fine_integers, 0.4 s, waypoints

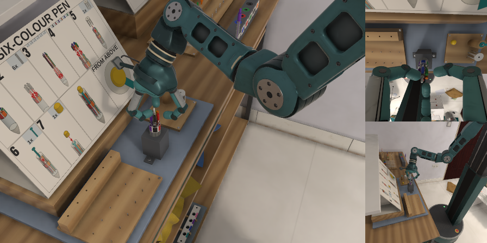R 481 -95 138, 2 1 -100, -44 -90 -2, 31, tips 0 -20 130, 22 13 137, -22 13 137. Base. Camera 146 419 760, 32 -61 -73, -89 -46 0
48115,-9547,13843,-30467,7027,-231,3092,0,-2032,12979,2206,1273,13684,-2207,1274,13702,0,0,0

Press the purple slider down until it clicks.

47830,-9671,13055,-30613,7057,34,3841,0,-3189,14249,2213,1285,13677,-2214,1285,13695,-1,0,1
